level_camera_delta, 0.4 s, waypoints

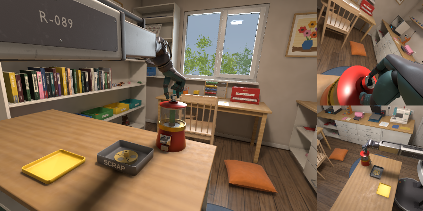R 72 132 739, 0 100 0, 84 0 55, 21, tips 15 19 122, 15 76 123, 7 34 77, -8 30 70, -17 31 62. Base. Camera 380, 1 24 97, 100 -4 0

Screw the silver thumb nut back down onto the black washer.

R502499500501396500499t499500500i500499499m499502509r499502505l500501506 B500500500
